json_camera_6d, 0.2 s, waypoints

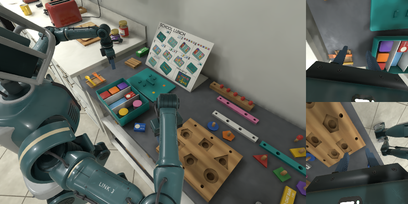R 51 142 680, 3 67 75, -93 30 -23, 49. L -254 -233 1037, 3 67 74, 43 66 -62, 56. Base. Camera 730, -3 -67 -74
{"right": {"position": [0.051, 0.142, 0.680], "rotation": [0.379, 0.684, -0.624, -0.925, 0.299, -0.234], "gripper": 0.049}, "left": {"position": [-0.254, -0.233, 1.037], "rotation": [0.904, -0.333, 0.269, 0.427, 0.663, -0.615], "gripper": 0.056}, "base": [0.000, 0.000, 0.000]}

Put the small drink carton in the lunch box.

{"right": {"position": [0.051, 0.143, 0.680], "rotation": [0.379, 0.684, -0.623, -0.925, 0.299, -0.234], "gripper": 0.049}, "left": {"position": [-0.254, -0.233, 1.037], "rotation": [0.904, -0.333, 0.269, 0.427, 0.663, -0.615], "gripper": 0.056}, "base": [-0.002, 0.006, -0.025]}
